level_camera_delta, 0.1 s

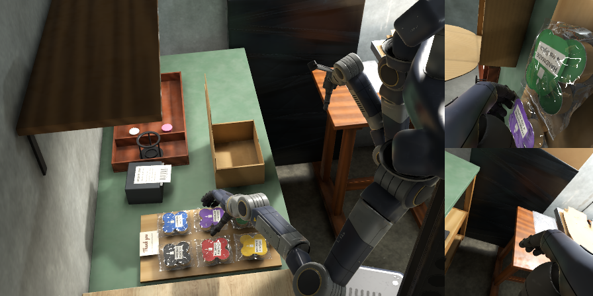R 307 1087 1395, -16 99 4, 17 -1 99, 96, tips 15 -12 123, 21 106 124, 4 106 125, -13 107 122, -28 104 102. L -82 1218 987, -60 80 -3, 4 0 -100, 90, tips 16 9 123, 21 -98 125, 4 -96 125, -12 -88 122, -27 -89 109. Base. Camera 1250, -3 69 73, 100 4 0

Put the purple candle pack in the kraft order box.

R500500500500500500500 L500500500500500500483t499484502i500508501m500502500r500498500l499497499 B500500500
